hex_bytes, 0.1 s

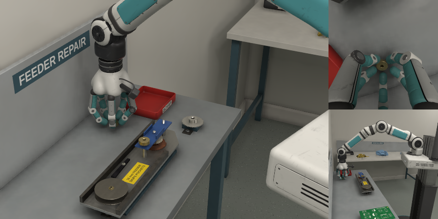R -124 701 1163, 0 100 0, -97 0 25, 30, tips 0 -24 146, 22 -7 146, 13 18 145, -14 18 146, -21 -7 145. Base. Camera 725, 1 50 87, 100 -2 0

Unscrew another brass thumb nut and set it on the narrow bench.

800800800800800800C4F8008008008008008008008008008008008007F27FC80A800800800
